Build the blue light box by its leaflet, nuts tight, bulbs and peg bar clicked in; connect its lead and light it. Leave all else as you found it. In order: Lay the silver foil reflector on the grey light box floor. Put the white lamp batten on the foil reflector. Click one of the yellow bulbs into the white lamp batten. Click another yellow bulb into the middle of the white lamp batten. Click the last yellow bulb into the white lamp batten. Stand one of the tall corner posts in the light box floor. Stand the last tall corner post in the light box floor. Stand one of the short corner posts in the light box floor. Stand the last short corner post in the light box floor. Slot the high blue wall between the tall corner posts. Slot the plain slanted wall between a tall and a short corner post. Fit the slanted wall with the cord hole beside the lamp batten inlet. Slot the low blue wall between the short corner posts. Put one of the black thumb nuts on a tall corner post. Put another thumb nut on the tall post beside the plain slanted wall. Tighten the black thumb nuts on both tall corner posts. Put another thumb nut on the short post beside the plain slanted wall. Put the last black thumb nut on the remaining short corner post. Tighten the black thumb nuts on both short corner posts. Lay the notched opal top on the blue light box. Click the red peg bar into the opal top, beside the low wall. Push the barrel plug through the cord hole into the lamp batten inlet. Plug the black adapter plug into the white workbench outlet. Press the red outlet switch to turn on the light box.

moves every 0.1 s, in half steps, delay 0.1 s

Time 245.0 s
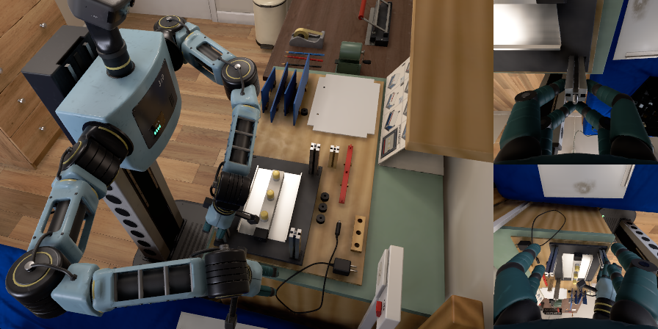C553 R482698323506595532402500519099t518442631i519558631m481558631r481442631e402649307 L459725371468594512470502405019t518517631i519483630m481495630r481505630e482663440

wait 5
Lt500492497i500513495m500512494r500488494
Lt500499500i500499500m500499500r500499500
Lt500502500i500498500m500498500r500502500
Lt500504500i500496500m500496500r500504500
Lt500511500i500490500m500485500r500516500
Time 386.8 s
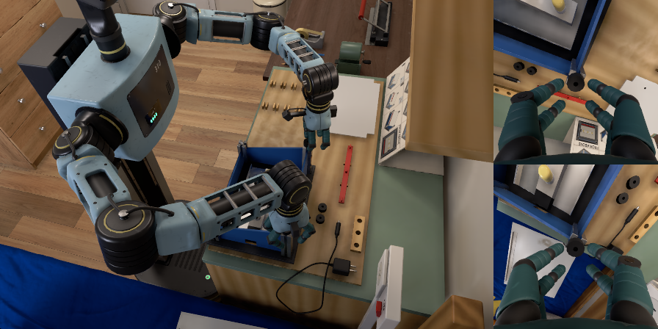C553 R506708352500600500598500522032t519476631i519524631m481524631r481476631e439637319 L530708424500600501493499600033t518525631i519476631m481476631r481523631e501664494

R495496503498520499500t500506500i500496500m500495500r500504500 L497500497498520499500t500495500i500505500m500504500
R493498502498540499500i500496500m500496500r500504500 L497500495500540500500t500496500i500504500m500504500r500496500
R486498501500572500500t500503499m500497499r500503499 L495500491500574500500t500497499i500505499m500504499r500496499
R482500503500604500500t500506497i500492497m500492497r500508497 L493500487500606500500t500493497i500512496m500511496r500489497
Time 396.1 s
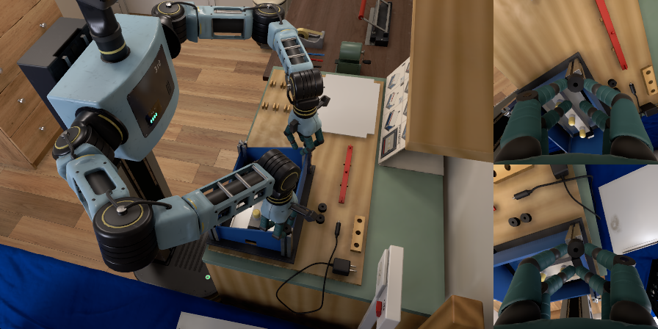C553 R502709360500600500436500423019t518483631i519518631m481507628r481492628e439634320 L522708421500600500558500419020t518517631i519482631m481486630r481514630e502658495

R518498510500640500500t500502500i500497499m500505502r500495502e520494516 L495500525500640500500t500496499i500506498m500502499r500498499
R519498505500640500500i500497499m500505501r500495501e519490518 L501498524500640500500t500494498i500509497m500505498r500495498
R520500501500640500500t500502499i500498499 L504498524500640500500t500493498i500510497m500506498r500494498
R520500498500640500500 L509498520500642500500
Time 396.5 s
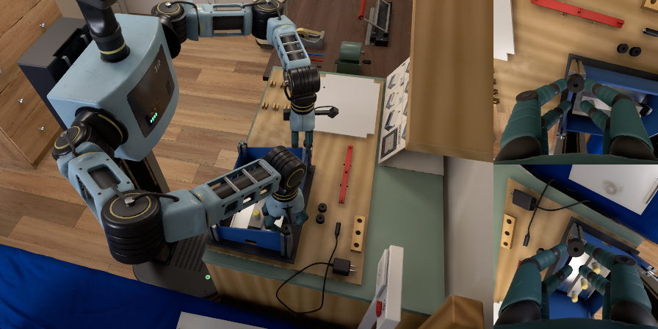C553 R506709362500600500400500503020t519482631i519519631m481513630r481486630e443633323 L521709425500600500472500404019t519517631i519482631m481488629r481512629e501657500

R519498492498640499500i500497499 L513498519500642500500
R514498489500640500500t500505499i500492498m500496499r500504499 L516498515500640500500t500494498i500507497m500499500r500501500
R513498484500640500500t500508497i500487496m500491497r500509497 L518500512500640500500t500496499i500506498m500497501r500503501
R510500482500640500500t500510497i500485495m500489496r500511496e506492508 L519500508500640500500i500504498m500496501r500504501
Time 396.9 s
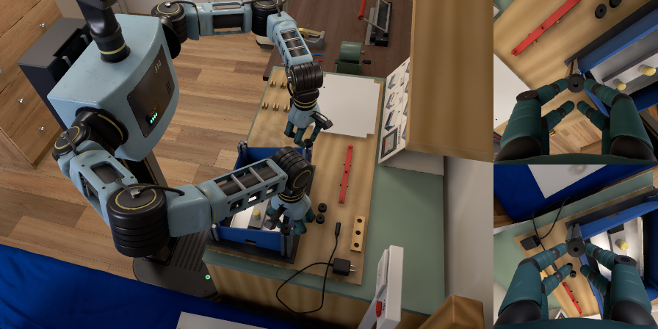C553 R509709361500600500425500567020t518482631i519518631m481514630r481485630e444632325 L523709428500600500416500445019t519517631i519482631m481491628r481510628e501656502

R506498479500640500500t500509497i500488496m500494498r500506498e502486507 L520498504501642498500t500497499i500504499m500496501r500504501
R501498480500640500500t500506498i500491497m500501500r500500501 L521498499501640498500t500496499m500498501
R498498480500640500500t500505499i500494498m500504502r500496502 L521498494500640500500t500494499i500508498m500502500r500498500
R492498481500640500500t500503499i500495499m500505502r500495502 L519500490500640500500t500492497i500511496m500506498r500494498
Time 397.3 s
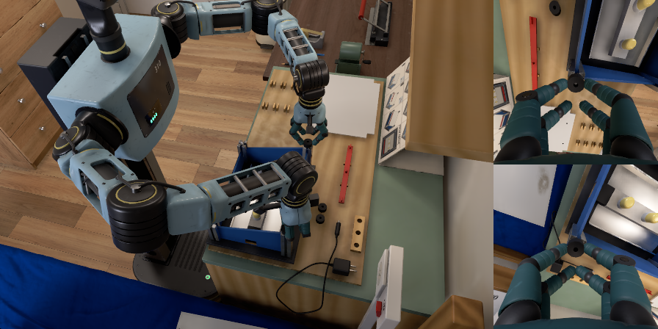C553 R510709357500600500496500600019t518483631i519518631m481507627r481492628e444630325 L526709429500600500402500522020t519518631i519482631m481487629r481514629e501655501

R490498481500634500500i500497499m500505502r500495501 L514500489498634499500
R492498488500596500500t500503499m500505501r500495501 L510498490498596499500t500494498i501508498m500501500r500499500
Rt500502499i500498499m500504501r500496501 L504498495498554499500t500495499i501506498m500497501r500503501
R497500500500520500500t500503499i500496498m500501500r500499500 Lt500496499i501505498m500496501r500504501
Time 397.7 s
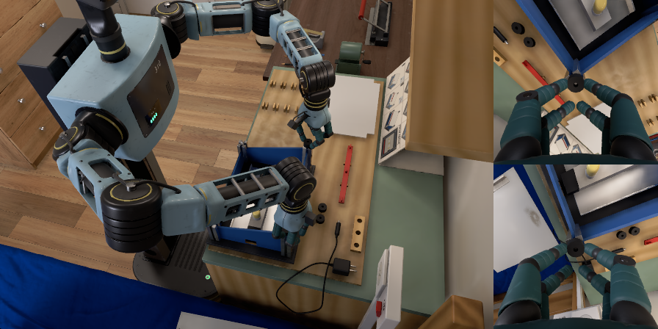C553 R509709354500600500564499576020t518482631i519518631m481512629r481487629e442628325 L529709427500600500443500582019t519517631i519482631m481491628r481509628e502655499

Rt500506499i500492498m500496499r500504499 Lt500496499i501504499m500496501r500504501
Rt500509497i500487496m500491497r500509497 Lt499497499i501504499m500496501r500504501
R499498502t500511496i500486495m500490496r500510496 Li501505499m500498501r500502501
R499498502500498500500t500505498i500493498m500497499r500503499 L499500502500498500500t500498499i500503499m500500501r500500501
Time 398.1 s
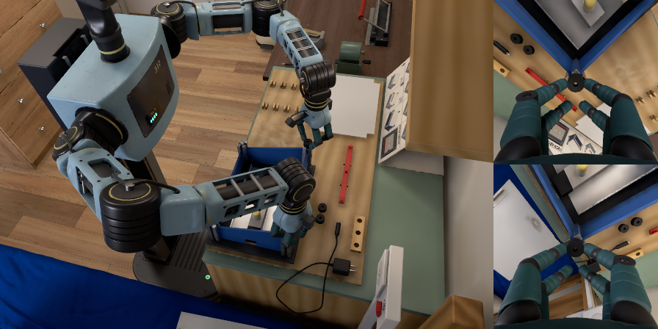C553 R509709354500600500571500570019t518482631i519517631m481510629r481489629e442628325 L530709426500600499451501587020t519518631i519482631m481487629r481513629e502654498

R499498502500496500500t500499500i500501500m500506502r500494502 L499500502500496500500t501500500i500500499m500502500r500498500
R500498503500486500500t500497500i500503500m500509502r500491502 L497500503500486500500t501502500i500498500m500499499r500501499
R502498504500472500500t500495500i500505500m500510502r500490502 L496498505500472500500t500504500i500496500m500496499r500504499
R504498508500444500500t500495500i500506500m500510501r500491501 L492498509500444500500t500506500i500494500m500492500r500507500
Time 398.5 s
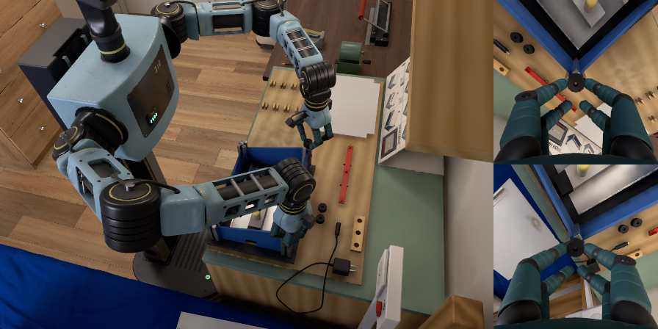C553 R509709354500600500569500572022t518481631i519519631m481511629r481488629e442628325 L530709426500600499448501586022t519519631i519481631m481487630r481513630e502654498

R504498514500410500500i500503500m500508501r500492501 L488498511500410500500i500496500m500492501r500507501
R505498519500382500500i500502500m500506501r500494501e514508509 L481500513500382500500t500502500m500494501r500506501
R502498523498368499500m500504501 L478500511500366500500m500496501r500505501
R499500523498362499500 L477500509500360500500r500503501
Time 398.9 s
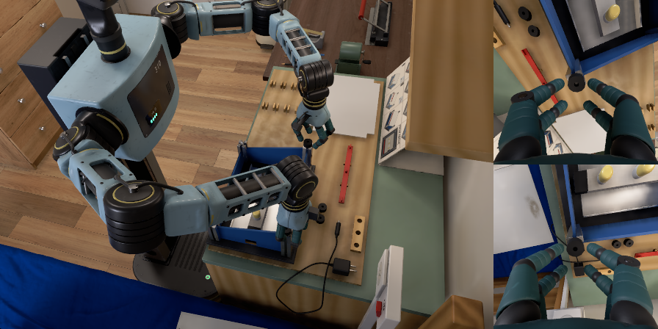C553 R510709356500600501523499597032t518476631i519524631m481522630r481478630e444630325 L528709428500600500412501548032t519524631i519476631m481478630r481521630e501655501

R494498523498360499500 L476500504500360500500m500498501
R489498522500360500500 L476500498500360500500
R485498519500360500500m500501500 L477498494500360500500
R482500516500360500500 L478498489500360500500
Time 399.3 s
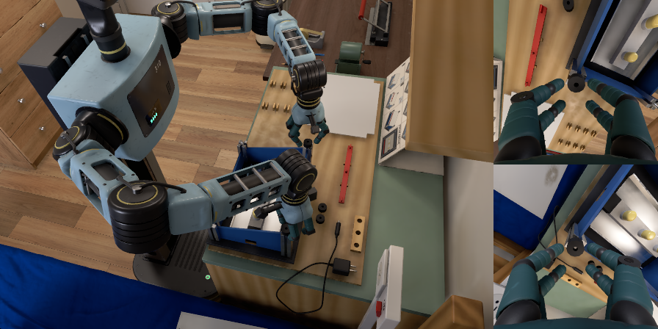C553 R509709360500600500446500584032t518476631i519524631m481523631r481477631e444632325 L524709429501600500405501470032t519524631i519476631m481476631r481524631e501656502

R480500512500360500500e495506493 L480500486500360500500
R477500509500360500500 L484500485500358500500
R477498507500360500500r500499500 L490500481500358500500
R476498501500360500500 L494498479498358499500
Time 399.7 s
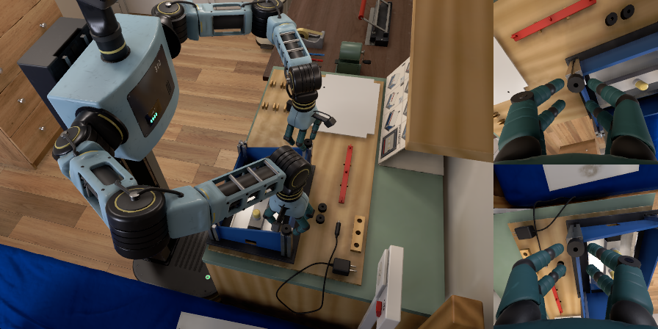C553 R507709361500600500404500529032t518476631i519524631m481524631r481477631e443632324 L522709427500600500447501415032t519524631i519476631m481476631r481524631e501657500

R477498497500360500500 L495498478498360499500
R478500492500360500500 L499500479500360500500
R479500488500360500500e484506487 L505500481500360500500
R481500485500360500500 L510500482500360500500
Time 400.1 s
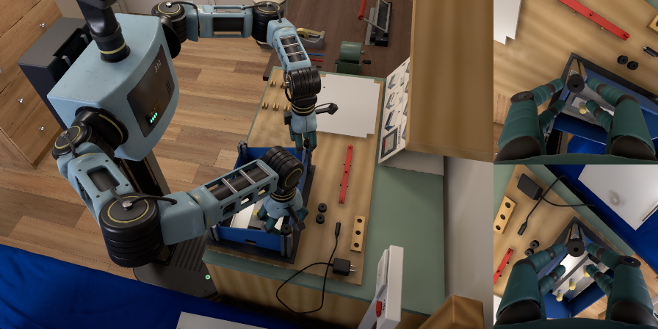C553 R503709361500600500413500451032t518476631i519524631m481524631r481476631e441634321 L521709423500600500525500403032t519524631i519476631m481476631r481524631e501659497

R487498481500360500500 L514498486498360499500
R490498481500360500500 L516498487498360499500e502500478
R494498479500360500500 L519498492500358500500
R499498479500360500500 L518498497500358500500
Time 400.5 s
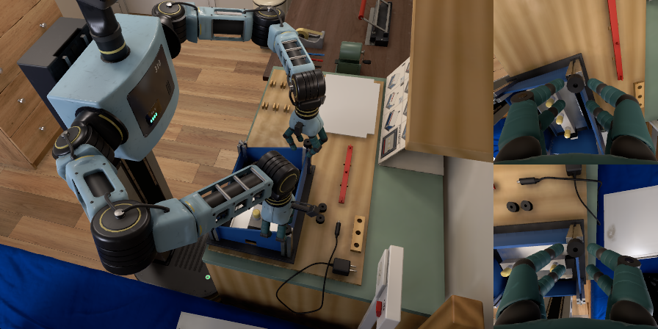C553 R501709358500600500474500403032t518476631i519524631m481524631r481476631e438636319 L523709420500600500587500450032t519524631i519476631m481476631r481524631e501660493

R504500480500360500500e497504497 L520498501500360500500
R508500481500360500500 L519500505501360498500
R513498484500360500500 L520500511501360498500
R516498487500360500500 L516500515501360498500
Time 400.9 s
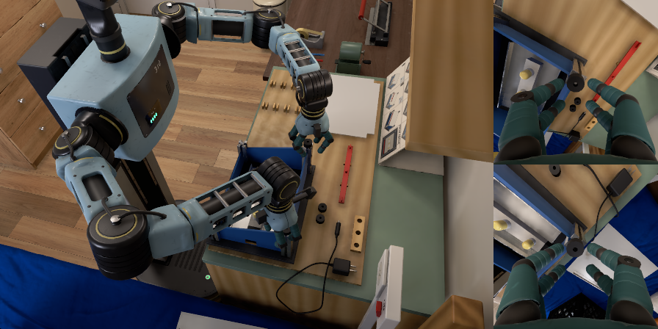C553 R502709354500600500560500420032t518476631i519524631m481524631r481476631e436637318 L527709420500600500592500538032t519524631i519476631m481476631r481524631e501661491

R518498491500360500500 L513498519498360499500
R518498494498360499500 L511498522498360499500
R518498500498360499500e515502510 L507500523498360499500
R517498501498384499500 L502500520500384500500
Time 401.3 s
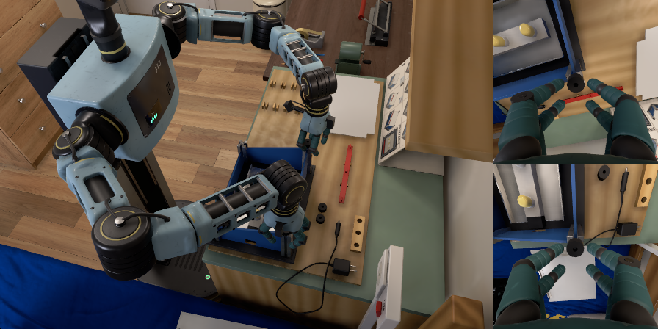C553 R505709352500600500599500488032t518476631i519524631m481524631r481476631e438639318 L530709422500600500537500593032t519524631i519476631m481476631r481524631e501663494

R510500503500426500500 L500500513500426500500
hold
hold
R497498500
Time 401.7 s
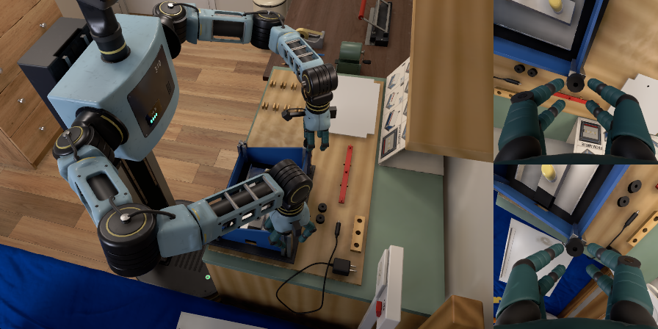C553 R507709353500600500596500529032t518476631i519524631m481524631r481476631e439639319 L530709424500600500495500600032t519524631i519476631m481476631r481524631e501663494

hold
Rt500505500i500496500m500496500r500504500 Lt499495500i500505500m500505500r500496500
R497498500500504500500 L499498502500502500500
R496500502500508500500t500505500i500496500m500496500r500504500 L497498500500506500500t500495500m500505500r500496500
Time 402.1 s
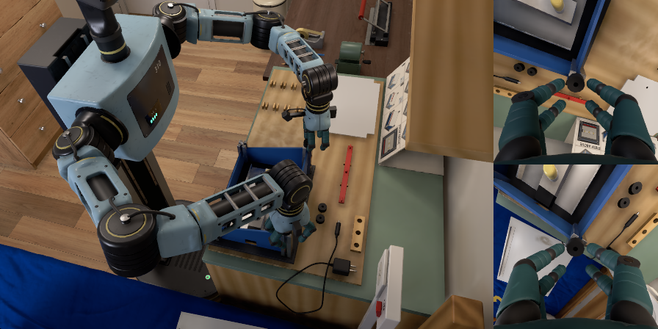C553 R507709352500600500596500529026t518479631i519522631m481522631r481478631e439639319 L530709424500600500495500600025t518521631i519479631m481479631r481521631e501663494

R494500501500520500500t500504500i500496500m500496500r500504500 L498498499500520500500t500499500i500501500m500501500r500498500
R492500501498540499500t500502500i500498500m500498500r500502500 L497498495500540500500t500496499i500506499m500506498r500494499
R486498501498574499500t500505498i500493498m500493498r500507498 L495498491500574500500t500491497i500513496m500513495r500488496
R480498502500606500500t500510496i500486495m500486495r500513495 L491498485500606500500t500487495i500520492m500520492r500482493
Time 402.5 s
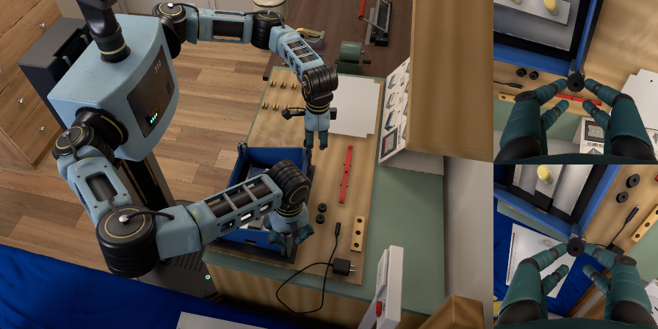C553 R506709352500600500599500515021t518482631i519519631m481518631r481482631e439639319 L530709424500600500509500600020t519518631i519482631m481483630r481517630e501663494

R478498505500628500500t500512495i500482493m500483493r500516493 L488498483500628500500m500515494
R477498509500636500500m500488495r500512495e494490498 L485498483500638500500i500518493m500508497r500492497
R479498514500640500500t500512496i500482493m500493497r500507498 L480498486500640500500t500491497i500514495m500502500r500497499
R482496516500640500500t500511496i500484494m500496499r500504499 L479498491500640500500t500492498i500512496m500500501r500500501
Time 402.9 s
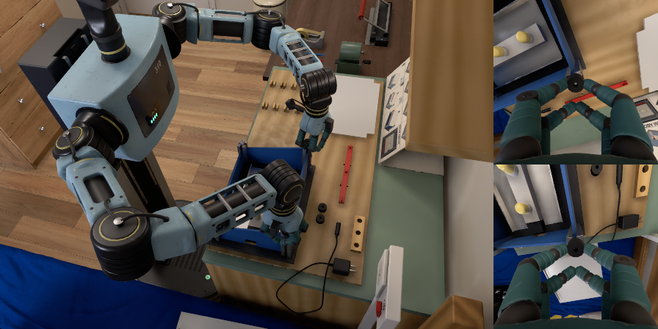C553 R503709353500600500585500447018t518483630i519517630m481506626r481493626e437638318 L529709421500600500572500569018t519517630i519483630m481495626r481507627e501662492

R486498520500640500500t501510497i500486495m500498500r500502500 L477498494500640500500t500494498i500510497m500499501r500501501
R489498522500640500500t501509498i500487496m500499500r500501500 L476498498500640500500t500495499i500508498m500497501r500503501
R494498523500640500500t500508498i500489496m500501500r500499500e511490509 L476498504500640500500t500496499i500506498m500496501r500504501
R498498524500640500500t500507498i500491497m500502501r500498501e516488513 L477498507500640500500t500497500i500505499m500495502r500505502
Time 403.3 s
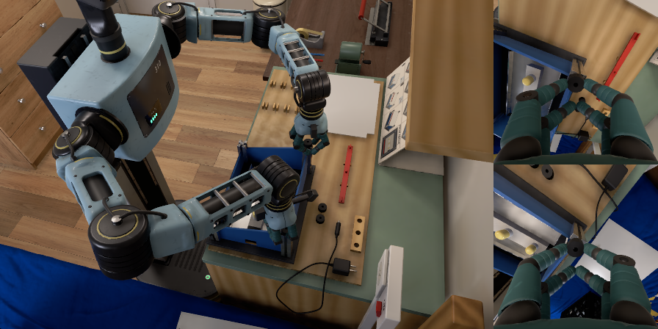C553 R501709357500600500511500401018t518483631i519517631m481507627r481493627e437637318 L525709419500600500599500486019t519517631i519482631m481492628r481510628e502660492

R502498523500642500500t500505499i500494498m500504502r500496502e517488514 L477500512500640500500i500504499m500495502r500505502
R506498521498642499500t500504499i500495499m500505502r500494502e517490514 L482500516502642501500t500497499i500503499
R510498519498642499500t500503499i500496499m500506502r500494502e519490515 L484500520502642501500t500498499m500497501r500503501
R515498517498640499500i500497499m500505501e520492516 L488500521502640501500i500502499
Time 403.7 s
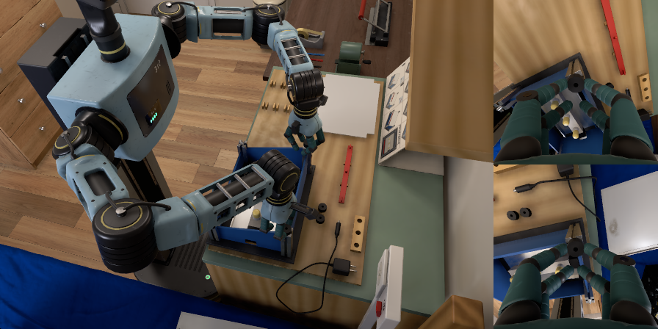C553 R502709360500600500444500417019t518482631i519518631m481511629r481488629e438635319 L522709421500600500566500425020t519518631i519482631m481487630r481514630e502659494

R517500514500640500500t501502499i500498499m500504501r500496501e522494518 L489500522500640500500m500498500r500502500
R518500510500640500500t501503499i500497499m500502500r500499500e519490518 L494500523499640502500t500497499i500503499m500499500r500500499
R519498505500640500500t500505498i500493497m500497499r500503499 L499498523499640502500t500495499i500506499m500503499r500497499
R520498501498640499500t500508497i500488496m500492497r500508497 L504498524500640500500t500492498i500510497m500507498r500493498
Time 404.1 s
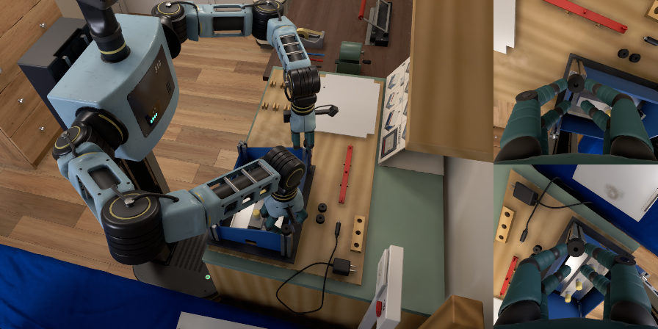C553 R505709362499600500402499482020t519482631i519518631m481515630r481485630e442634322 L521709424500600500492500400020t519518631i519482631m481486630r481515630e501658498

R519498495498640499500t500510497i500485495m500490496r500510496 L508498522500642500500t500491497i500512496m500509497r500492497
R518498491498642499500m500492497 L512500520500642500500t500493497i500510496m500505498r500495498
R514498489498642499500t500509497i500487495m500497499r500503499 L516500515500640500500t499495498i500507497m500499500r500501500
R513498484500640500500t500507498i500489497m500501501r500499501 L518500512500640500500t499496499i500505499m500496502r500504502
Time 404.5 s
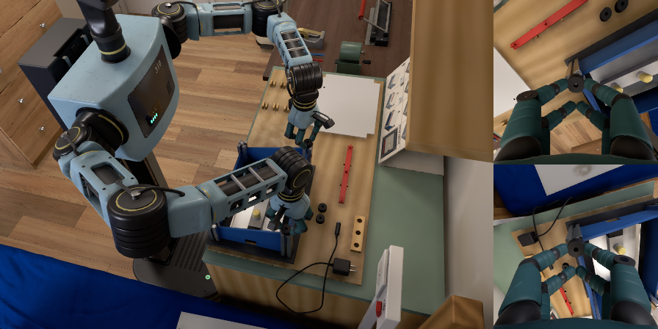C553 R508709361500600500419500559018t518483631i519518631m481507627r481493627e444632324 L523709428500600500422500437019t519517631i519483631m481493628r481509628e501657501

R510498482501640498500t500505499i500492498m500504502r500496502e505490507 L519498508500640500500t500496499i500504499m500495502r500505502
R505498481501640498500t500504499i500494498m500505502r500495502e499484504 L520498504500642500500t500496499
R501498480498640499500t500503499i500495498m500506502r500494502 L521498499500642500500
R496498479500640500500t500502500i500496499m500505502r500495502 L519500495500640500500t500497499i500504499m500498500r500502500
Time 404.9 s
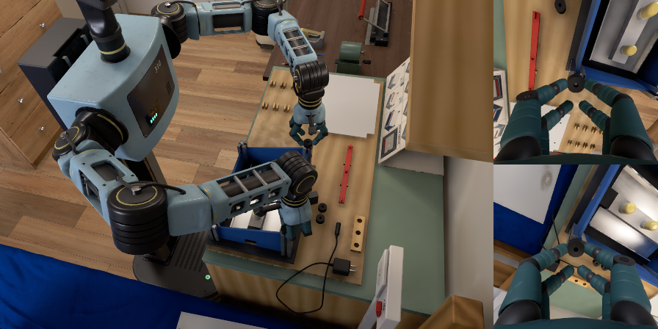C553 R510709358500600500487500599019t518483631i519518631m481510629r481489629e444631325 L526709429499600500401499512020t519518631i519482631m481488630r481513629e501656501

R491498480500640500500i500497499m500504501r500496501 L518500491500640500500t500496499m500499500r500501500
R488498483500634500500 L514500489498634499500t500495499i501506499m500501500r500499500
R490500487500596500500i500497499m500502500r500498500 L509498492498596499500t500494498i501508497m500504499r500496499
Rt501502499i500497499 L504498495498552499500t499494498i501509497
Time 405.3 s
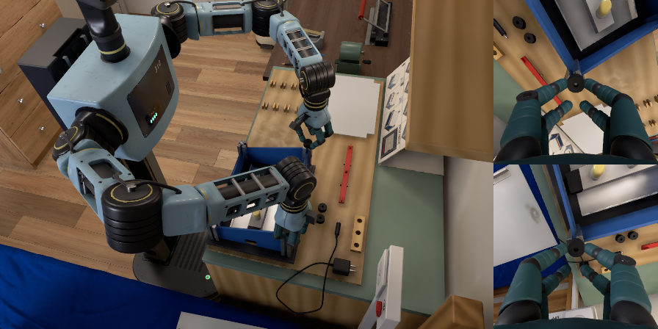C553 R509709354500600500565500576020t518483632i519519631m481515630r481485630e442628324 L529709427499600500443500582019t519518631i519482631m481489629r481513629e502655498

R497498500500520500500t501501499i500498499m500502500r500498500 L500498500501520498500i501507497m500502499r500498499
R499498502i500497499m500501500r500499500 Lt499496499i501506498m500498500r500502500
Rt500504498i500493498m500497499r500503499 Lt500497499i501504499m500497501r500503501
Rt500508497i500488496m500491497r500509497 Li501504499m500496501r500504501
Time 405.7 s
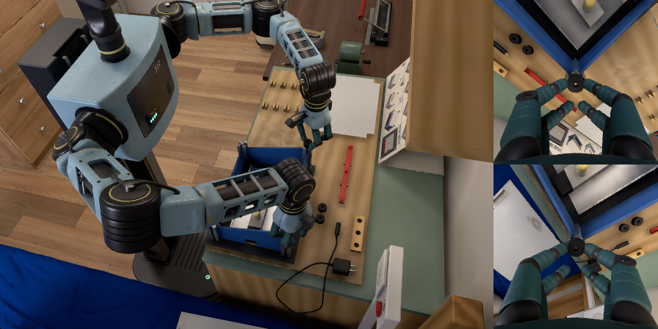C553 R509709354500600500571500570020t519482631i519519631m481516630r481484630e442628324 L529709426500600501451500587020t518517631i519482631m481489629r481512629e502654498

R497498503500498500500t500504499i500494498m500496499r500504499 L500500503500498500500t500499500i500502500m500499501r500501501
R499498502500496500500t500499501i500501500m500503501r500497501 L500500503500496500500t499500500i500501500m500502499r500498499
R500498503500486500500t500497501i500503501m500508502r500492502 L499500504500486500500t500502500i500498500m500500499r500500499
R501498506500472500500t500495500i500505500m500509501r500491501 L496500505498472499500t500504500i500496500m500497500r500503500
